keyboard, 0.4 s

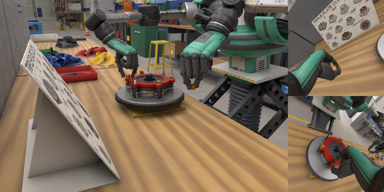R -63 222 903, 2 100 -2, 98 -2 -18, 9, tips 15 30 124, 15 65 125, 6 43 74, -10 40 66, -21 39 60. L 128 182 624, 0 100 1, 85 -1 53, 1, tips 17 -36 124, 17 -58 125, 7 -45 62, -11 -43 56, -22 -42 50. Base. Camera 342, 0 32 95, 100 1 0

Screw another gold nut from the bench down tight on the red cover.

R> d2 w1 q40 L> x1
